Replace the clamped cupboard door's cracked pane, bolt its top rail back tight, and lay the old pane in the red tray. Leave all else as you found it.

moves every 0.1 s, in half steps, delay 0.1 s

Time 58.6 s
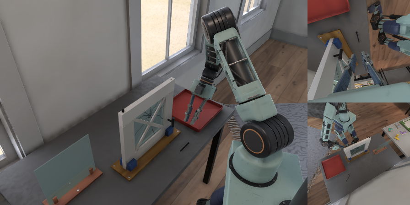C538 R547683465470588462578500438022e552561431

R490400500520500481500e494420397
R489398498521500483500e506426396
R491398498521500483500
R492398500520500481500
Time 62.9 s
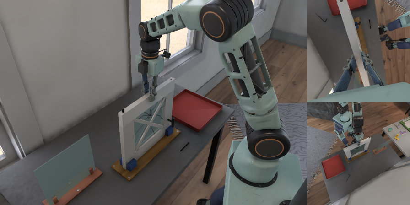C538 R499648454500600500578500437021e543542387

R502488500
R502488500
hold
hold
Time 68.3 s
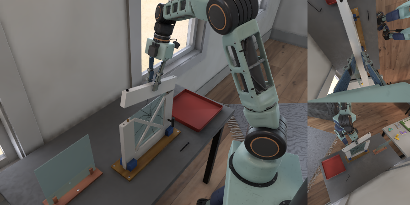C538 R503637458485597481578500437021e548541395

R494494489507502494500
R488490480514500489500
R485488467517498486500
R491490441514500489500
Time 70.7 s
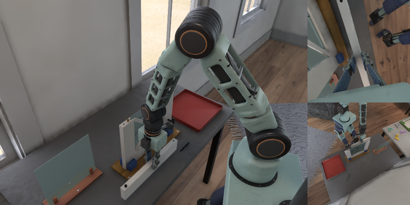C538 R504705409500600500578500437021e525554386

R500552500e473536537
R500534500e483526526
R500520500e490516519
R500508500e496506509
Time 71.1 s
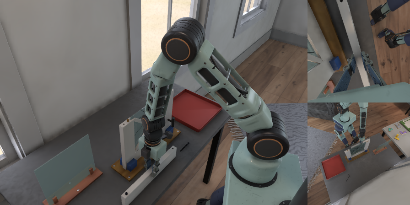C538 R504714409500600500578500437021e521560392

Re501502504
hold
hold
R500498500
R500502500
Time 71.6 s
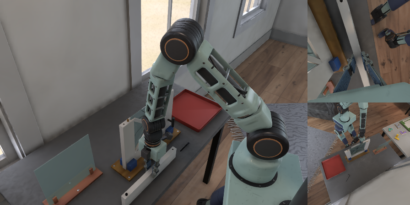C538 R504715409500600500578500437021e521560392

R500504500
R500506500
R500508500
R500510500
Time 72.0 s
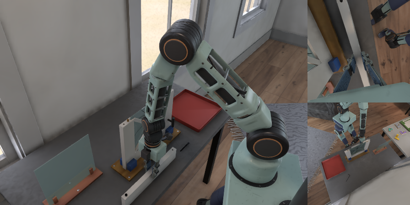C538 R504716409500600500578500437021e519561393

R500510500
R500498500500500500500
hold
hold
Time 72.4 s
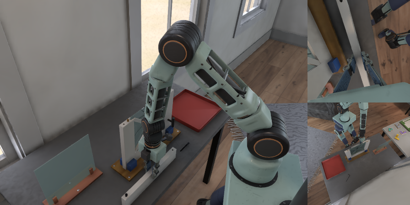C538 R504716409500600500578500437021e519561392

hold
hold
hold
R500500500500500500515
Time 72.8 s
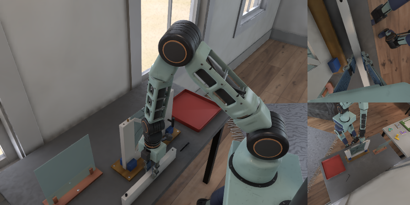C538 R504716409500600500578500437021e519561393

hold
hold
hold
hold
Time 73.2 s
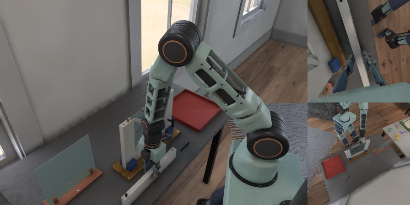C538 R504716409500600500578500437036e519561393

hold
R500496500
R500486500
R500470500
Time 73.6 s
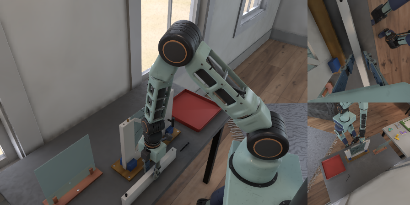C538 R504716409500600500578500437036e520560392

R500450498
R500430500
R500412500
R500402498
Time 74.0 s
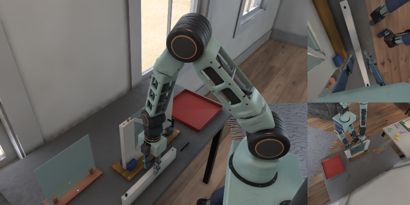C538 R504703409500600500578500437036e529550382

R500402498
R500400500
R500400500
R500400500
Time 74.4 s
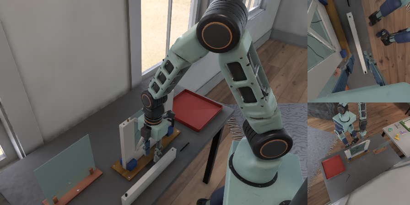C538 R504681409500600500578501437036e545539373

R500398500
R500400508
R498402521
R495416544500500500495
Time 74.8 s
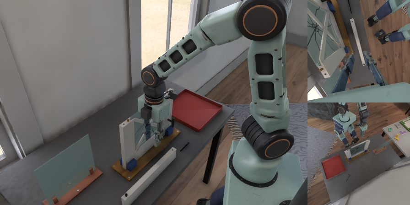C538 R504659410500600500578501437036e563533373

R493438571
R491464590500500498493
R491486600
R491498600500500500497
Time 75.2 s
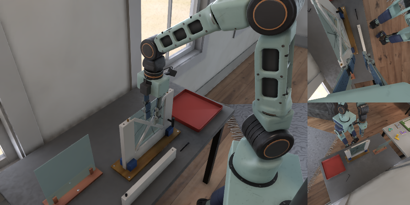C538 R502647426500600500578500437028e558534376

R491502600
R491502592502500500500
R494502577
R496502558502500500497
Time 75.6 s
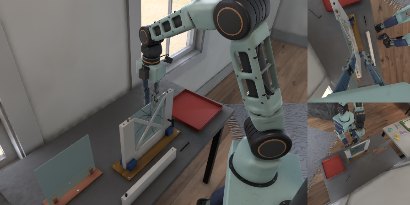C538 R500647447500600499578499437025e545540384

R498502537
R498500521
hold
hold
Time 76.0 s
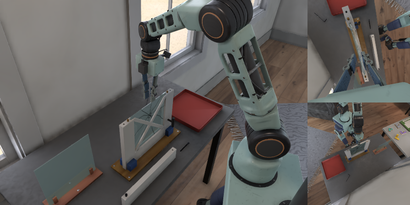C538 R500648454500600500578500437022e542542386

hold
hold
R498506500
R498516500
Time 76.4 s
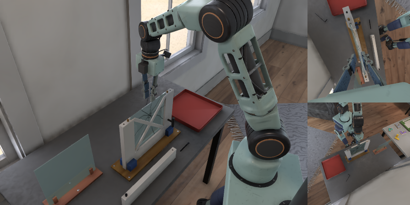C538 R499648454500600500578500437022e542542386

R500530500
R500538500
R500544500
R500542500
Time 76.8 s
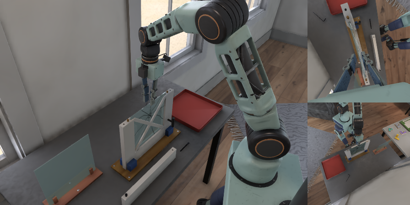C538 R499655454500600500578500437022e539544388

R500530500
R500520500
hold
hold
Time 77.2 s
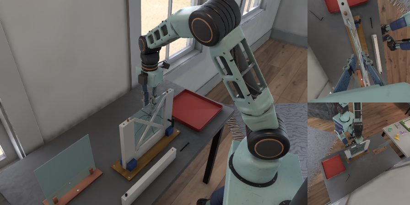C538 R499661454500600500578500437022e537546389

R500500500
R500500500500500500478
hold
hold
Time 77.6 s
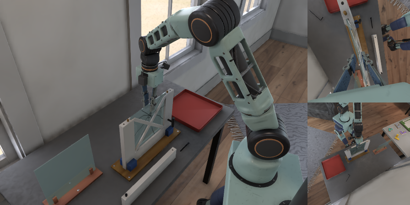C538 R499661454500600500578500437015e537546389

hold
hold
hold
hold
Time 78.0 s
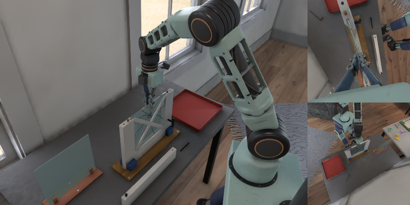C538 R499661454500600500578500437003e537546389

hold
R500490500
R500478500
R500456500
R500438500
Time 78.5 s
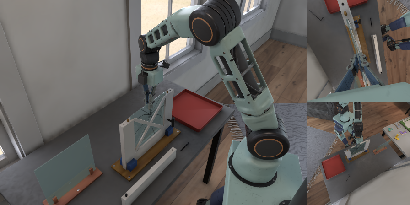C538 R499657454501600500578500437003e539544388

R500416500
R500404500
R500400500
R500404500
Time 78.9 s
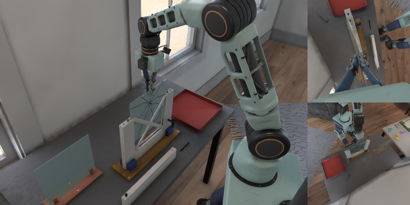C538 R499638454500600500578500437003e546540385

R500404500
R502406498
R502406500
R500408500
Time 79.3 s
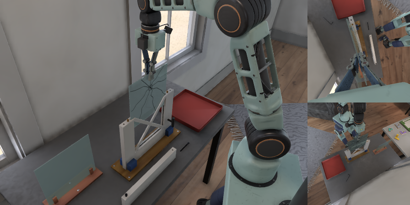C538 R499618454500600500578500437003e551537384

R500414500
R500424498
R502444498
R502464500
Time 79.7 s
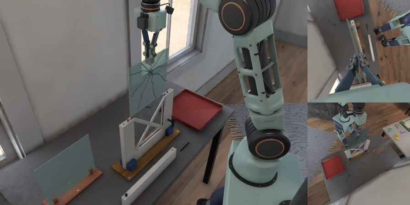C538 R499603454500600500578500437003e553537384

R500482500
R500492500
hold
hold
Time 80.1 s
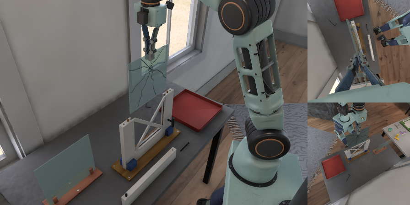C538 R499601454500600500578500437003e553537384

R510494506500500502500
R517494515
R533494530503500503500
R546498541505500505500
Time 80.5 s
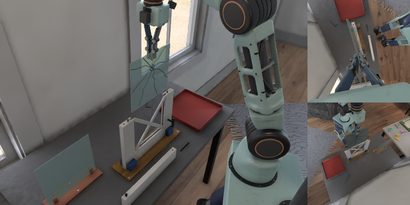C538 R503601457499600501578501437003e554537385

R561502556510502510500
R571506564516502515500
R576508567518500519500
R578510567519500520500
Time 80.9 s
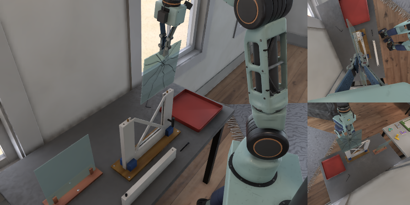C538 R517604471488599510577516438003e565534385

R576510567517500521500
R576510567519502520500
R576510569519502520500
R576510567518502519500
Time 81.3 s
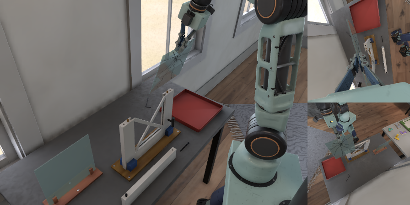C538 R534608486472593522572536441003e573532385

R576510569518502519500
R576512567520502518500
R573522564520502518500
R571536562518502519500
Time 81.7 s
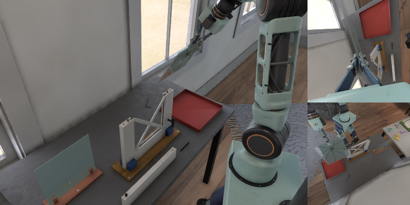C538 R550612501458584534565554447003e573533392

R561554556516502517500
R551568546513502514500
R535580531510502510500
R523588522508500510500
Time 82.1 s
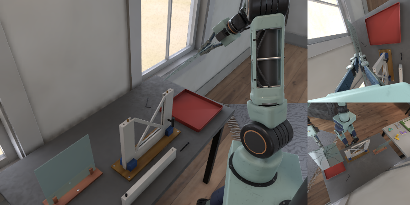C538 R561628513450576543558566452003e570538407

R516594515508500510500e491536572
R515594513506500509500
R512598510506500507500
R511594512506500509500
